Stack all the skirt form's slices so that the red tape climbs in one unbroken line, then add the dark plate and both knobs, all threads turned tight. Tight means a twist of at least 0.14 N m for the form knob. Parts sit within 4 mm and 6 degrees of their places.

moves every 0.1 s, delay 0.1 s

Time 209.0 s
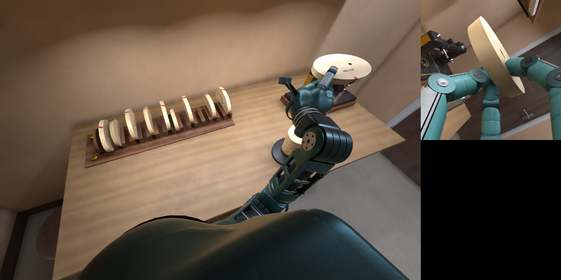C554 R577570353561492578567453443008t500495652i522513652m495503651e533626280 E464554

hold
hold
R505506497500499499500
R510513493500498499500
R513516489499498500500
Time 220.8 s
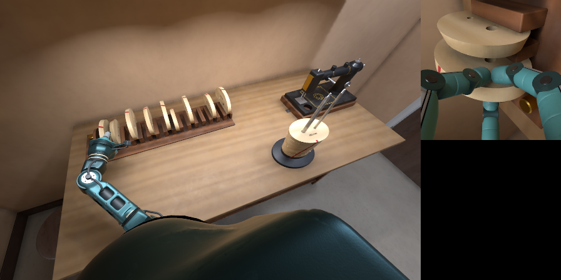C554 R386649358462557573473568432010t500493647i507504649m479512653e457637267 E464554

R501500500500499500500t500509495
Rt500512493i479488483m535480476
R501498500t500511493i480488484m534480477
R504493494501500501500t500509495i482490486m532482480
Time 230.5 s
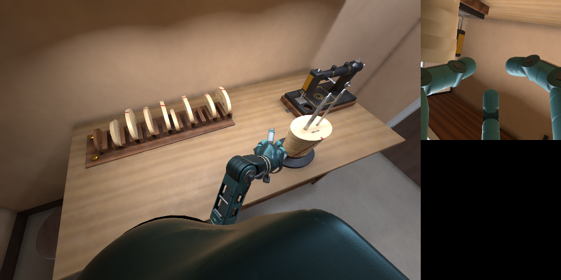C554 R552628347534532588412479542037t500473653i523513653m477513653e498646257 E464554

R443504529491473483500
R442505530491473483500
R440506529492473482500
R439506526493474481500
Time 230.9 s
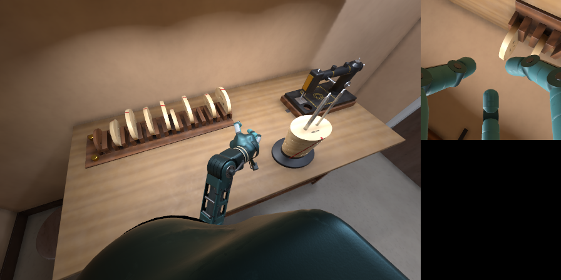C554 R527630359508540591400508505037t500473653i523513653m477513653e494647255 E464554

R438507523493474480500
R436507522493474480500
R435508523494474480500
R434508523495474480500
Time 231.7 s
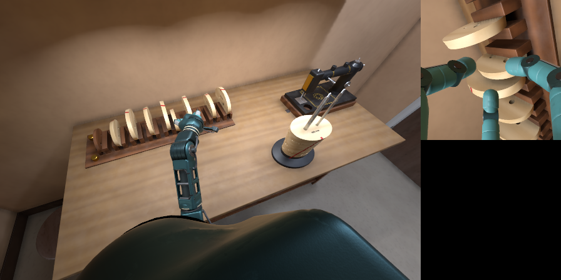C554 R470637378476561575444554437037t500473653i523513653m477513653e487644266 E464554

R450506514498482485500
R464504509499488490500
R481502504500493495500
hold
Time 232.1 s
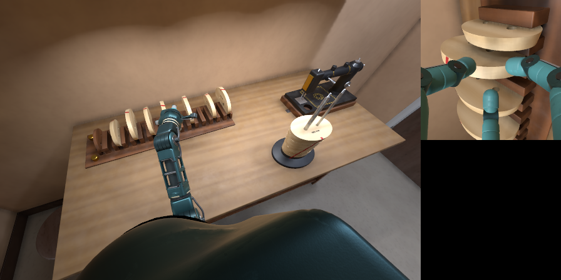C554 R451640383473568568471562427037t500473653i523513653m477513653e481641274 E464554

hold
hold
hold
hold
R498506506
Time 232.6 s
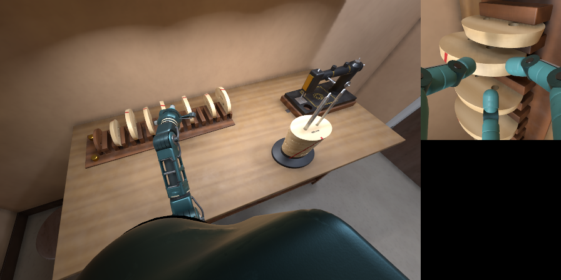C554 R450640383472568568473562426037t500473653i523513653m477513653e481641275 E464554

R495511512
R495511513
R496510510
R497508508
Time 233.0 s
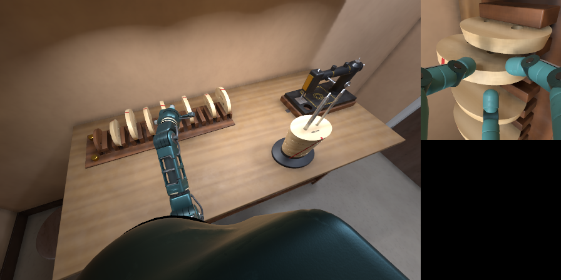C554 R449644387472568568472562426037t500473653i523513653m477513653e480640277 E464554

R497507506
R498504504
hold
hold
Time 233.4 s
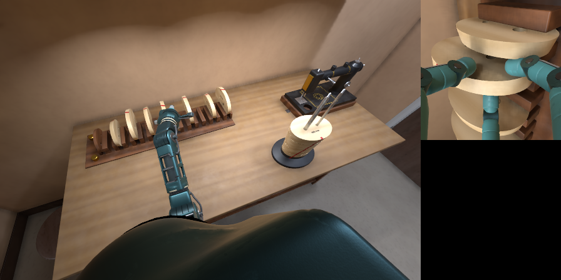C554 R448646390472568568472562426036t500473653i523513652m477513653e479639278 E464554

hold
hold
Rt500506500i496498500m505497500
hold
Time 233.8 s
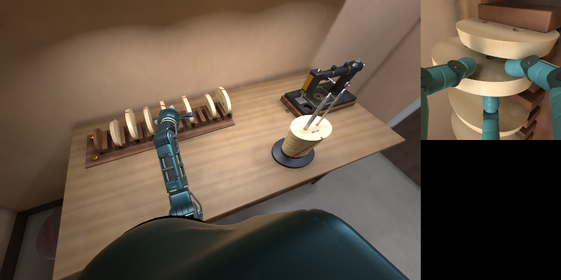C554 R448646390472568568472562426036t500473653i522513652m477513653e479639278 E464554

Rt500506500i496498500m505497500
Rt500506500i496497500m501499500
Rt500506499i496498500
R501500501500499500500t500501499i496497500
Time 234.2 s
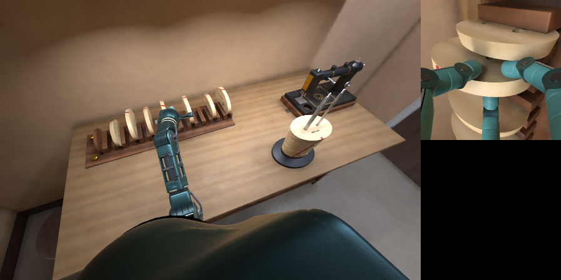C554 R448646390472568568472562426026t500480653i518511653m480511653e479639278 E464554

Ri495497500
R500500500500499501500t500499500i495497500
R500500500500499501500i499499499m503498499
R501500501500498501500t500511495i486492491m516490492
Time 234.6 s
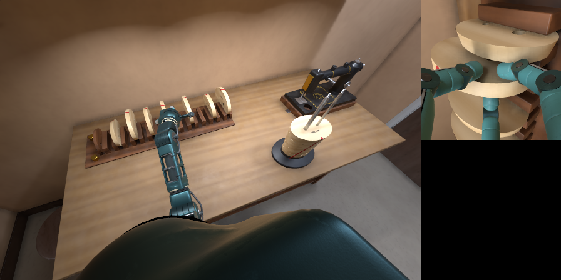C554 R448646390471568567473562426023t500481652i514508653m479512653e480639278 E464554

R501500501500498501500t500520490i477487483m527485484
R502500501500497501500
R502500500499497501500t500515491i478487484m530483481
R502500501499498501500
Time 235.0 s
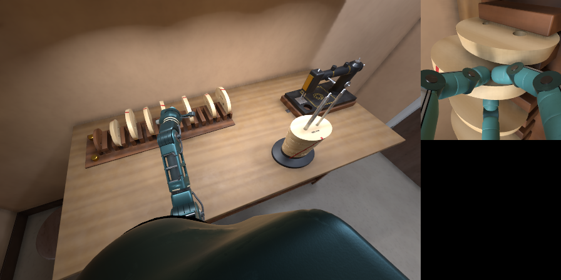C554 R448647390468568566475561425012t500491648i508505649m479512653e481639279 E464554

Rt500511493
hold
R500499500500499500500
R501498499
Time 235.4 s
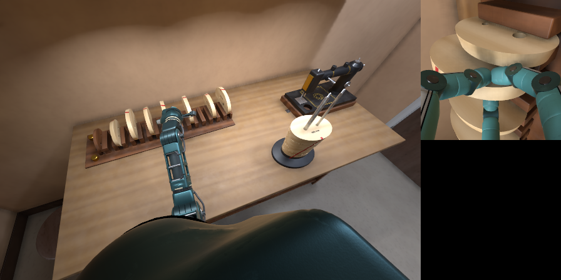C554 R449647390466568565475560424010t500492648i507504649m479512653e481639279 E464554

R503493492502500501500
R506486485504500501500
R510478476506500502500
R513471469507500503500
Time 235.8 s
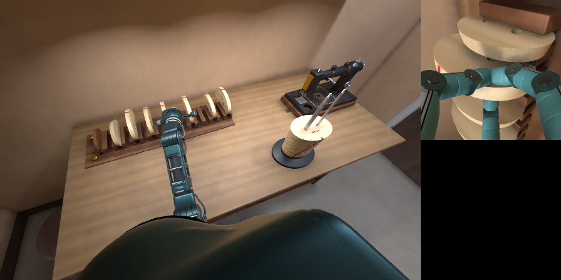C554 R450644387465566566476562425010t500493647i507504649m479512653e482640276 E464554

R516465462509500504500t500513492i478487483m534480477
R519460459510501504500t500515490i475486479m538478473
R529461462509504508500t500518487i473484475m540477468
R540464468508508512500m540477469
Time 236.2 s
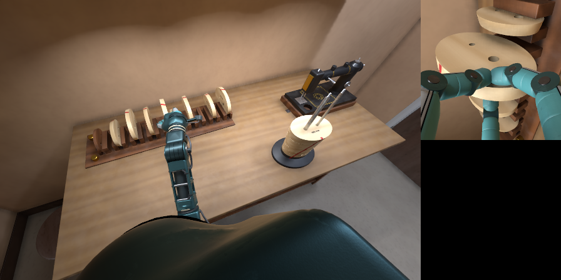C554 R457630372462556574472569433010t500493647i507504649m479512653e486645264 E464554

R552467478506513517500t500517488
R561468487506516520500
R564468493506517522500
R564468495507518522500
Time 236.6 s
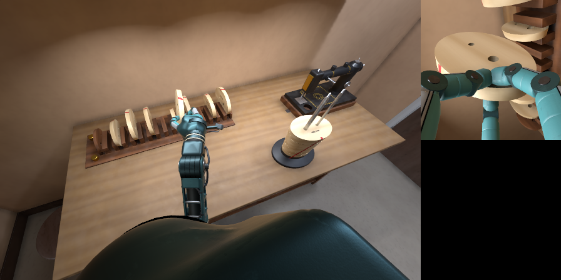C554 R477615363465540585446566447009t500494647i507504648m479512653e491647255 E464554

R565468495507518522500
R565469493508518522500
R566471491508518523500
R567474490509518523500
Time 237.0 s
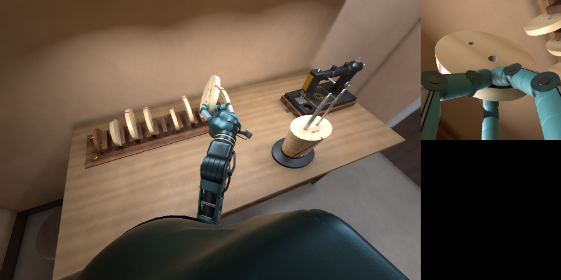C554 R505601360477522595418548470009t500494647i506504648m478512653e494646257 E464554

R567475489510518523500
R567475489510518522500
R566473489511517521500
R566472489512517520500
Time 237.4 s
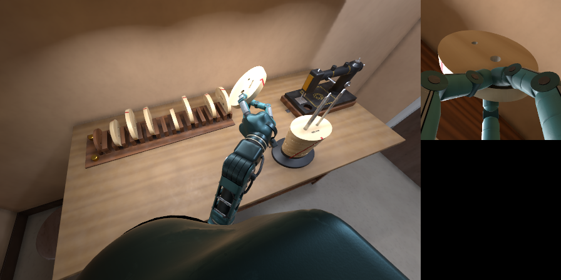C554 R533590356498505600402519497009t500494647i506504648m478512653e501645263 E464554

R566472488512517520500
R565475487512517521500
R564485488512516523500
R562495489511516524500
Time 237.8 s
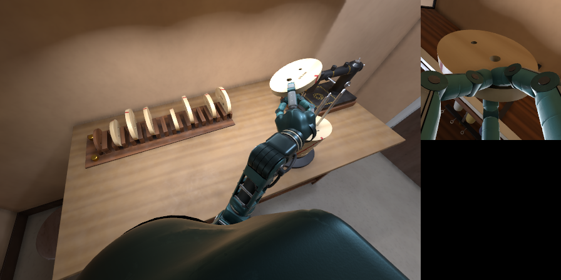C554 R562578351522490597403488521009t500494646i506504648m478513653e513639273 E464554

R550503490509514521500
R535508492506510516500
R518507496503505509500
R505502499501502503500
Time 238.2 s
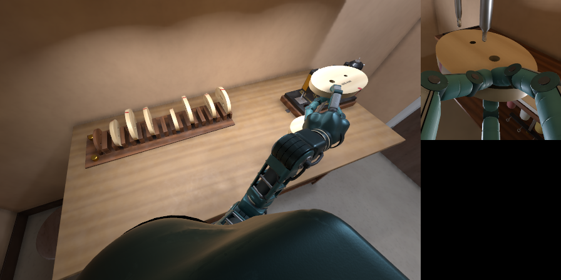C554 R584579346543489589417456535009t500495646i506504648m478513653e521635276 E464554

hold
hold
hold
R500499500
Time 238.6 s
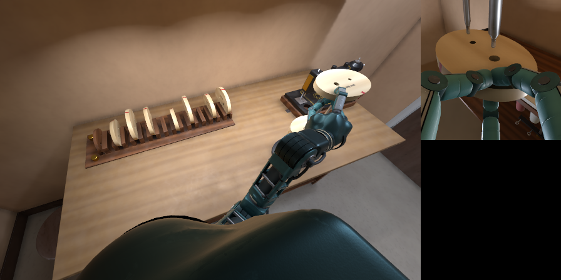C554 R586579346545489588419454536008t500495646i506504648m478513653e522634277 E464554

R500500500500501500500
R499501502500504499500
R498501503500506499500
R498502502500506499500
R499503500501504499500
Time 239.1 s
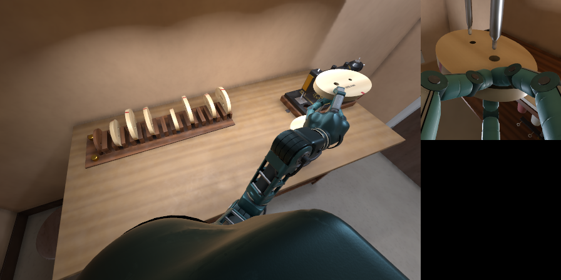C554 R585580347550489586421454540008t500495646i506504648m478513653e521634278 E464554

R499507500
R500509500
R500510500
R500511500
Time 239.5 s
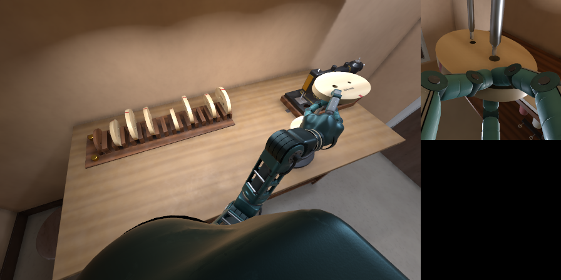C554 R585582347552488584422454542008t500495646i506504648m478513653e518636277 E464554

R500514500
R500520499
R499528499
R500539500
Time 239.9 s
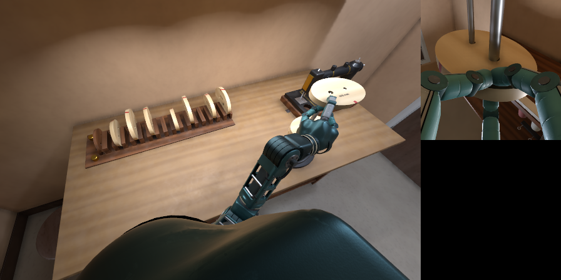C554 R585588347552488584422454542008t500495646i506503648m478513653e515638273 E464554

R500545500
R500546500
R500539500
R500525500
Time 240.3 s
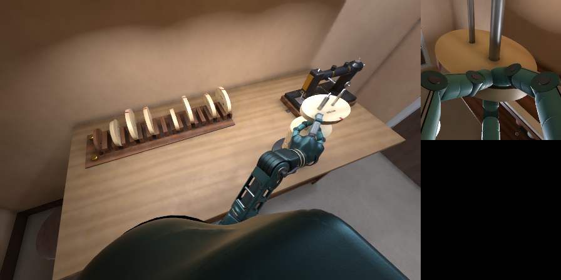C554 R585607347552488584422454542008t500495646i506503648m478513653e508643264 E464554

R500511500
R500502500
hold
hold
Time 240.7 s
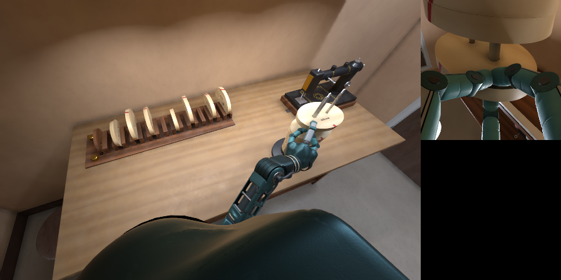C554 R585614347552488584422454542008t500495646i506503648m478513653e505644261 E464554

R499503500499500501500t500513491i477487480m538478473
R499507499498500502500t500500499i491495493m524486486
R499509499497500502500t500485504i510506502m506496496
R500508499496500503500t500480506i517510504m499500499
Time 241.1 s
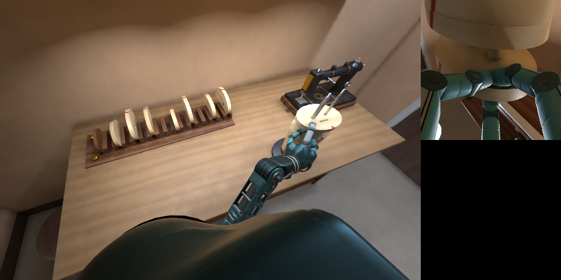C554 R585616347553491585423454543010t500493647i506504648m478513654e505645261 E464554

R499506499495500504500t500479506i519511505
R499504499495500505500t500485504i516509504m498501500
R500503499495500505500t500496501i506503502
R500502500494500506500t500502500i499500500
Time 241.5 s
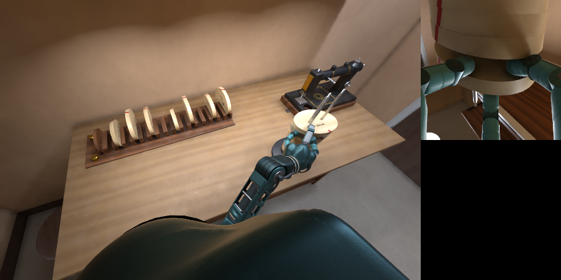C554 R585618347553500585425452547040t500470653i525515653m478513652e506644261 E464554

R499501499493500507500t500503499m501499499
R498500499492500507500t500507497i492495497m507496497
R498499496491500506500t500509497i489494496m510494496
R496498493491500506500t500504499i495497498m504498499
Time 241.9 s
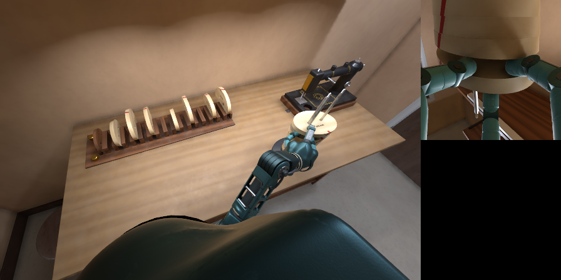C554 R584619346552514584430451552031t500475651i521512652m481511651e509643265 E464554

R495498491491500506500t500500501i499500500
R495499491492500505500t500499501m502499500
R497506494495500503500t500496502i504502502m495503502
R500512498t500496501
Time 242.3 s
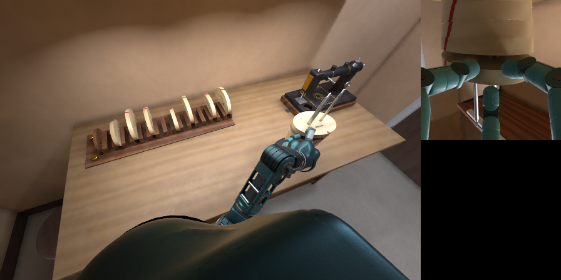C554 R583619343551528581434452558027t500477652i519511651m483510651e512641269 E464554

R501514502i503502501m495503501
R502512503
R501507502
hold
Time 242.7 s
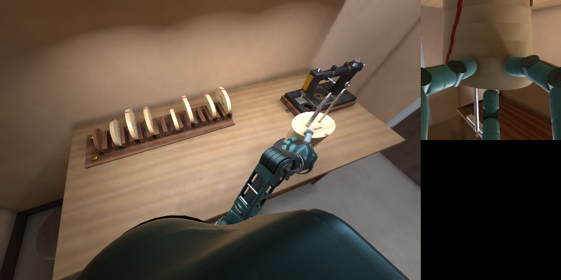C554 R583625343551529581434452558036t500474653i523513653m477513652e511642267 E464554

hold
R493492491501501501500
R485486483503502503500
R479491487509505510500
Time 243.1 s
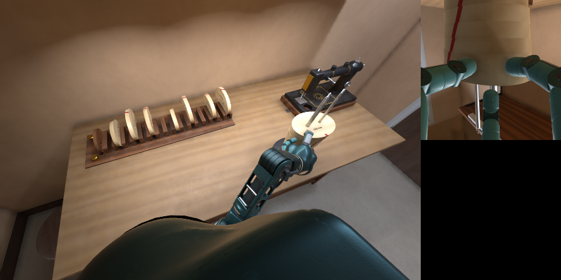C554 R581623340551529581435451558036t500474653i523513652m477513652e510642266 E464554

R476499497516509517500
R475505504519512522500
R476509507519513525500
R479512510519514526500
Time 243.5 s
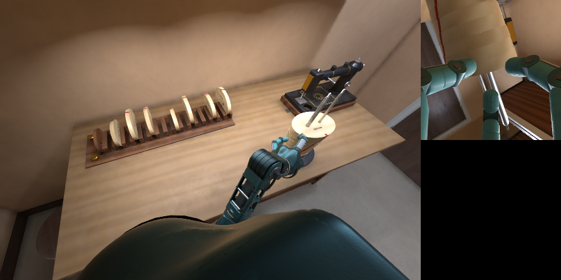C554 R571623339556524579460424551036t500474653i523513652m477513652e507643265 E464554

R482513514518514527500
R484514520517514527500
R486515524516514528500
R487516528516514528500
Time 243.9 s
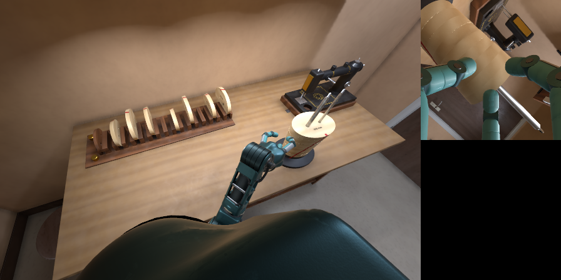C554 R564629346562527574503406533036t500474653i523513652m477513652e505643268 E464554

R488516530515515529500
R488514531514515529500
R488512530513515529500
R487510528513515529500
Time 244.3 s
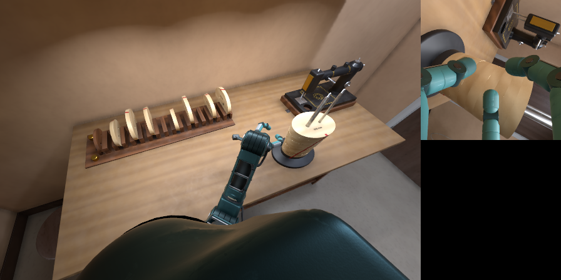C554 R558635359564539567547412507036t500474653i523513652m477513652e507640275 E464554

R487508526512515530500
R486506524512515530500
R486505523511516530500
R485504521510516530500
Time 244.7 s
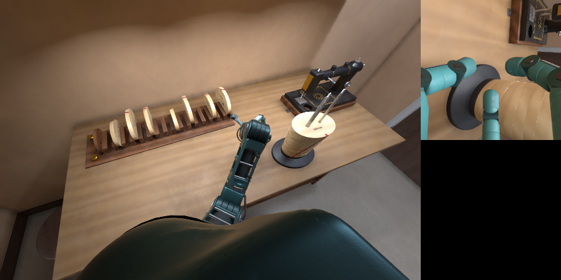C554 R552639370558555561578441479036t500473653i523513652m477513652e510636282 E464554

R486503520510515530500
R487502520510515530500
R488502520510515530500
R488502521509514530500
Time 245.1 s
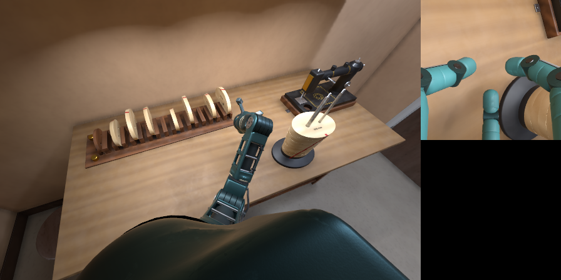C554 R546641379544569557587483454036t500473653i523513652m477513652e512633286 E464554

R488502521508514531500
R489502521508514532500
R490502521508514532500
R490502522507513531500
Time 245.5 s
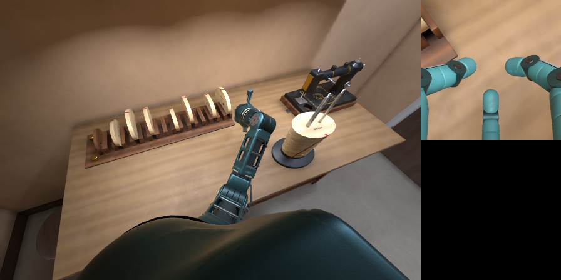C554 R540642388521578559573528437036t500473653i523513652m477513652e514631289 E464554

R489501522507513531500
R488501521506513532500
R487502521506513532500
R487501520506513531500
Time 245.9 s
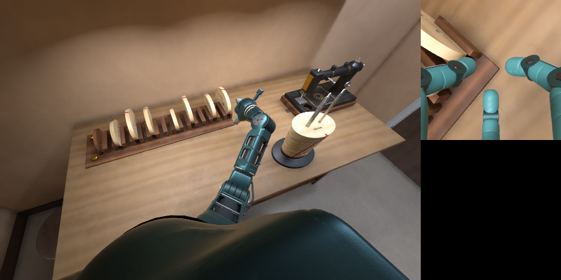C554 R535643397496577564538560430036t500473653i523513652m477513652e515629291 E464554

R487501519505514531500
R487500518505514531500
R487500517505513530500
R490501513504510525500
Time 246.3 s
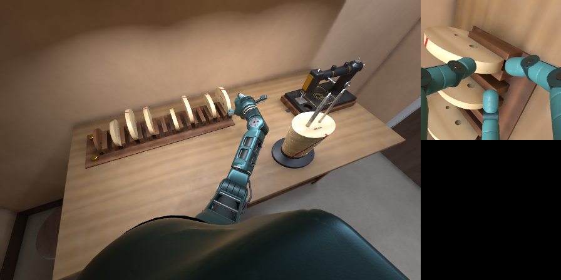C554 R528643406476565572492573432036t500473653i523513652m477513652e514628293 E464554

R493501509503508518500
R496501504502505510500
hold
R500500500
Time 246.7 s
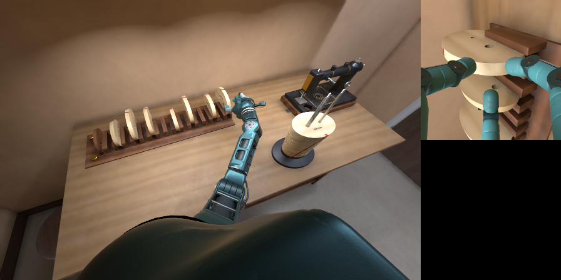C554 R526643409469556577468570436036t500473653i523513652m477513652e512628293 E464554

hold
R500500501
R498503507499499499500
R496507513498499499500
R495508514
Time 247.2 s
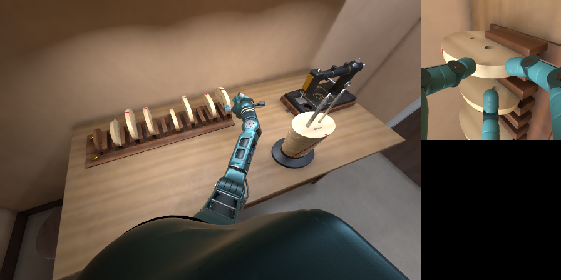C554 R525644411469557576470570435036t500473653i523513652m477513652e512628294 E464554

R496508512
R496508510
R496506508
R498504505
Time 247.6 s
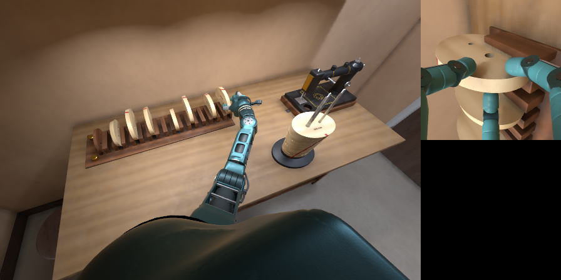C554 R523647416469558576470569435036t500473653i523513652m477513652e512624299 E464554

hold
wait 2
Rt500505500i496497500m504498500
hold
Rt500505500i496497500m504498500
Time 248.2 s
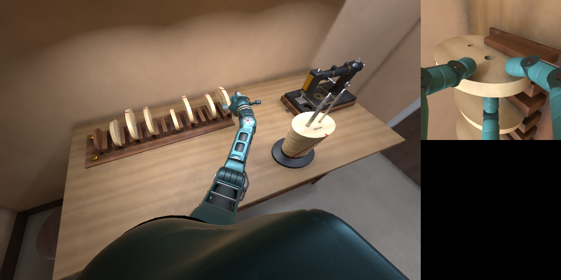C554 R523648417469558576470570435035t500474653i522513653m478513652e512622300 E464554

R500500500500499501500t500505500i495497500m504498500
R501500500t500505500m499500500
R501500500500499500500t500505500i495497500m499500500
R501500500t500506500i495497500
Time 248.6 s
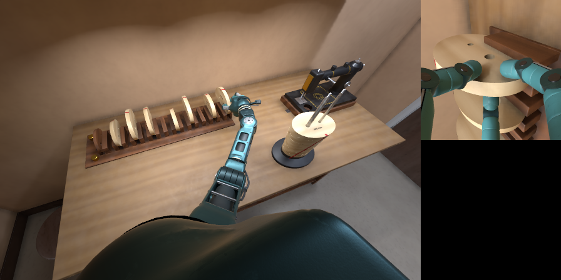C554 R523648417468557575470569434025t500481653i517510653m480512653e513622300 E464554

R501500500500499500500t500506500i495497500
R501500500500498501500t500506500i495497500
R501500501500497501500t500506499i494497499
R501500501500497501500t500507499i499499499
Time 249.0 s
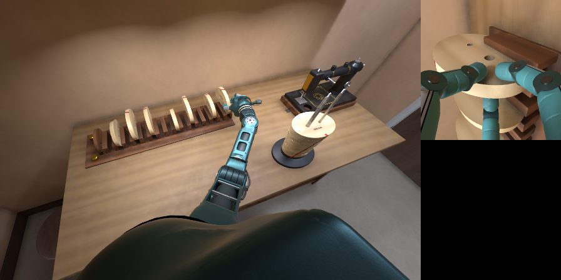C554 R523648417467557575471569434019t500487653i512507653m478513653e514621301 E464554

R501500501500496501500t500507499
R502500501499496501500t500506499
R502500502499496500500t500511493i485492491m517490492
R501500501t500521485i472484479m531482481
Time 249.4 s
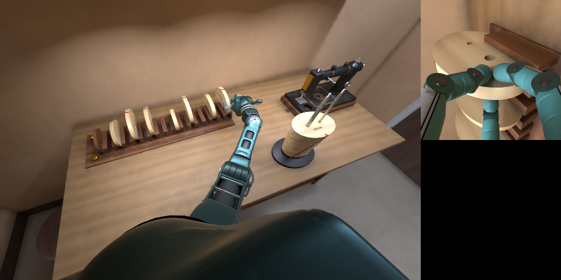C554 R524648418462557573473569432015t500492653i510506652m476514654e516618303 E464554

R500500500500499500500t500528478i465480468m540477470
Ri468482470
R501498499501499501500
R504492493502499501500
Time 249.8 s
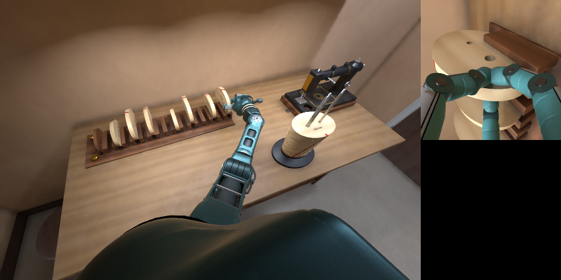C554 R524648418460558572475568431008t500494651i505503650m478513653e517616304 E464554

R507483484504500502500
R512473473506500503500i469482471
R515464464508500503500
R518457456511499502500
